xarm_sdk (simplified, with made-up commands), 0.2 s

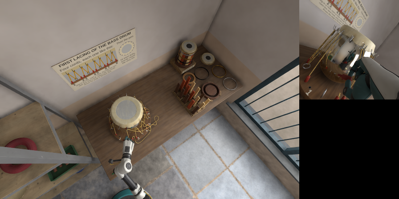R 558 -421 171, 42 -28 -87, 62 -61 49, 2, tips 19 34 106, 19 58 108, 7 45 64, -10 43 56, -22 42 51. Base. Camera 346 -429 1405, 28 -26 -92, -61 -79 3
arm.set_servo_cartesian([558.3, -421.4, 171.0, 150.3, -5.0, 47.9])
arm.set_gripper_position(21)
arm.move_thumb(18.8, 33.9, 106.1)
arm.move_index(18.8, 57.8, 107.9)
arm.move_middle(6.6, 44.8, 63.6)
arm.move_ring(-9.8, 43.3, 56.1)
arm.move_little(-21.8, 41.8, 51.1)
base.move(0.0, 0.0, 0.0)

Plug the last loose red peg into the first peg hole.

arm.set_servo_cartesian([550.3, -430.3, 123.3, 148.6, -2.3, 48.0])
arm.set_gripper_position(0)
arm.move_thumb(19.5, 38.1, 104.2)
arm.move_index(19.4, 52.9, 105.0)
arm.move_middle(6.7, 44.8, 63.7)
arm.move_ring(-9.9, 42.7, 55.6)
arm.move_little(-21.3, 41.2, 51.2)
base.move(0.1, 0.1, 0.0)
